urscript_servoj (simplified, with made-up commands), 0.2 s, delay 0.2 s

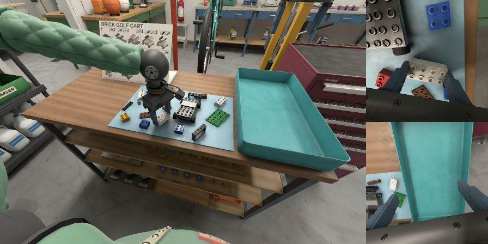R joints 120 52 -96 100 -69 104 -131, 736 -304 297, 0 0 -100, 0 -100 0, 110. L joints 116 47 -113 136 100 -76 -37, 524 138 33, 0 0 -100, -85 52 0, 63. Torso joints 506. Camera 142 8 416, 69 8 -72, 11 -99 0
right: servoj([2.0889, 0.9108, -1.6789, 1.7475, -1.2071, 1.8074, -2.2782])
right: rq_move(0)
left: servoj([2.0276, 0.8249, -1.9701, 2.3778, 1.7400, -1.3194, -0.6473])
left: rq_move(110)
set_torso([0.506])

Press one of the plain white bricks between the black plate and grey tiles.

right: servoj([2.0878, 0.9111, -1.6795, 1.7484, -1.2080, 1.8061, -2.2782])
left: servoj([2.0958, 0.7793, -1.9451, 2.3323, 1.8415, -1.3323, -0.2642])
left: rq_move(133)
set_torso([0.507])
